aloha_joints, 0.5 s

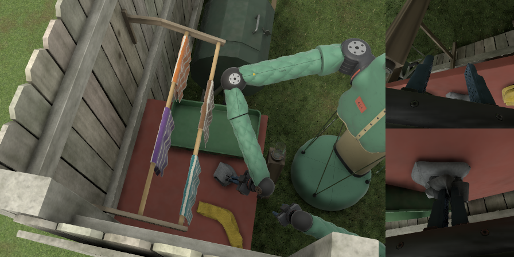R joints 91 20 -115 103 -125 105 -38, 774 -78 64, 42 -62 -67, 83 56 0, 6. L joints 25 38 -29 121 67 -93 -32, 650 155 54, 7 -48 -87, 99 15 0, 49. Torso joints 728. Base. Camera 1053 346 1820, -12 -40 -91, -89 45 -8
[0.442, 0.656, -0.498, 2.104, 1.166, -1.620, -0.554, 0.44, 1.592, 0.356, -1.999, 1.800, -2.183, 1.824, -0.655, 0.06, 0.728, 0.000, 0.000, 0.000]

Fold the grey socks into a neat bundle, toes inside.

[0.437, 0.656, -0.500, 2.101, 1.163, -1.614, -0.559, 0.44, 1.571, 0.348, -1.996, 1.793, -2.194, 1.827, -0.647, 0.06, 0.732, 0.000, 0.000, 0.000]
